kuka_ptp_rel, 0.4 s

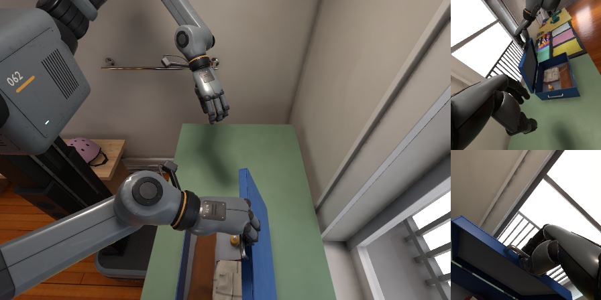R joints 40 89 -61 125 17 -43 85, 605 -272 373, 34 0 -94, 94 1 34, 0, tips 17 39 122, 24 50 124, 6 48 123, -13 51 121. L joints 106 79 -122 114 -52 18 146, 500 91 370, 6 -7 -100, -54 84 -9, 44, tips 16 -16 124, 26 -77 125, 6 -77 125, -15 -77 121. Torso joints 821. Base. Camera 585 -450 825, -5 65 -76, 100 5 -2

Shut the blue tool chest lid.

R: PTP_REL {A1 -6.65, A2 2.86, A3 1.52, A4 3.59, A5 -11.11, A6 -0.02, A7 8.14}
L: PTP_REL {A1 0.02, A2 0.08, A3 -0.01, A4 0.06, A5 -0.03, A6 0.00, A7 0.00}
L: GRIP(44.8)
